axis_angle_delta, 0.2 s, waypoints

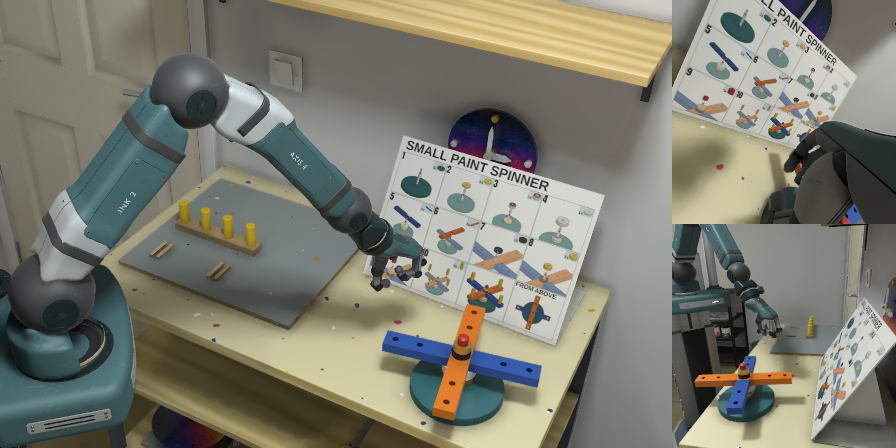R 623 132 155, 0 0 -100, 98 20 0, 15, tips 17 26 107, 18 68 107, 6 44 74. Camera 171 -995 1135, 23 78 -57, 96 -27 2

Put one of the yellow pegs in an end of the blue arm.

position: -5.1 9.3 -0.3; rotation: 0.00 0.00 1.00 5.5; gripper: 1.5; thumb: 0.0 0.0 0.0; index: 0.0 0.0 0.0; middle: 0.0 0.0 0.0
